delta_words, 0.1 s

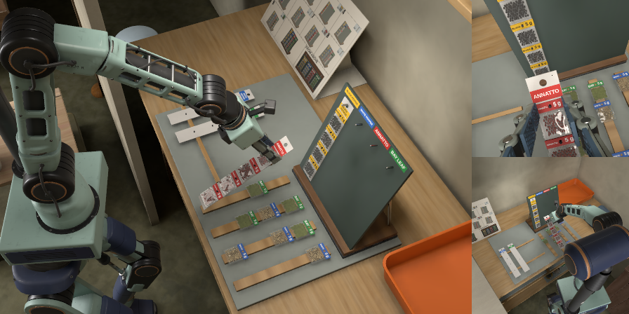R 50 1060 810, 45 88 18, 35 1 -94, 36. Base. Camera 1303, -2 80 60, 100 3 0

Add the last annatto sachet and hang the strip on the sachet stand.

R right 16 up 33 near 42 tipaway 3 ccw 1 tipright 8 close 5 B500500500
